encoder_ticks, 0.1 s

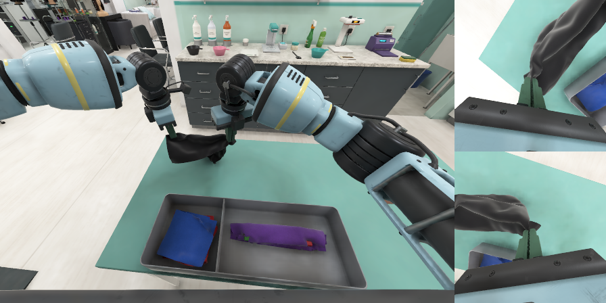R joints 105 8 -70 74 -110 99 37, 581 -11 1000, 14 4 -99, 40 -92 2, 2. L joints 129 30 -109 81 101 -76 -18, 602 184 999, 13 -2 -99, -91 -41 -11, 2. Torso joints 435. Base. Head 0 46. Camera 178 0 1347, 70 0 -72, 0 -100 0
3242,2138,1253,2885,795,3179,2471,2,3518,2390,805,2970,3194,1187,1847,2,435,0,0,2048,2047,2570

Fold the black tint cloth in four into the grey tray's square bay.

3215,2150,1250,2927,800,3181,2500,3,3517,2409,784,3016,3195,1204,1870,3,436,0,0,2048,2047,2570
